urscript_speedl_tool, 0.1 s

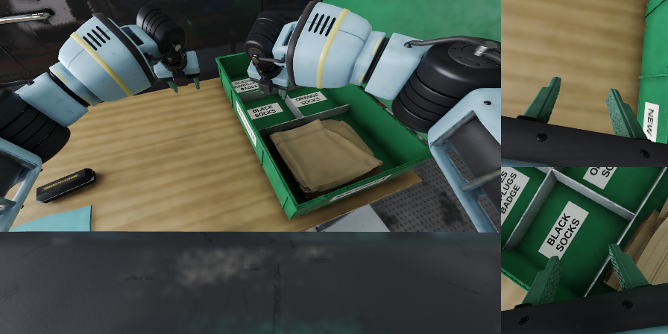R 74 356 505, 21 88 43, 90 0 -43, 61. L -209 354 531, -11 89 44, 97 0 25, 59. Base. Head 0 58. Camera 519, 0 85 53, 100 0 0

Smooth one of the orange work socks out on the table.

speedl(in_tool([0.000, 0.000, 0.000, 0.00, 0.00, 0.00]), a=5) # right
rq_move(113) # right
speedl(in_tool([0.000, 0.000, 0.000, 0.00, 0.00, 0.00]), a=5) # left
rq_move(117) # left
set_base([-0.009, 0.145, 0.07])
set_head([0.00, 0.00])
